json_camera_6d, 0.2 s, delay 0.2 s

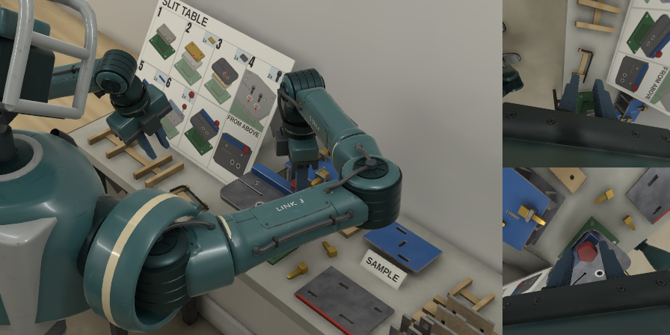R 88 28 1469, 1 78 63, 12 62 -77, 39. L -182 -39 1525, 25 61 75, 73 -63 27, 22. Base. Camera 1070, 0 -78 -62
{"right": {"position": [0.088, 0.028, 1.469], "rotation": [0.993, -0.079, 0.089, 0.118, 0.623, -0.773], "gripper": 0.039}, "left": {"position": [-0.182, -0.039, 1.525], "rotation": [-0.640, -0.481, 0.599, 0.727, -0.632, 0.270], "gripper": 0.022}, "base": [0.000, 0.000, 0.000]}

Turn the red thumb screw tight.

{"right": {"position": [0.088, 0.028, 1.469], "rotation": [0.491, -0.546, 0.678, 0.871, 0.303, -0.386], "gripper": 0.039}, "left": {"position": [-0.182, -0.039, 1.525], "rotation": [-0.640, -0.481, 0.599, 0.727, -0.632, 0.270], "gripper": 0.022}, "base": [0.000, 0.000, 0.000]}
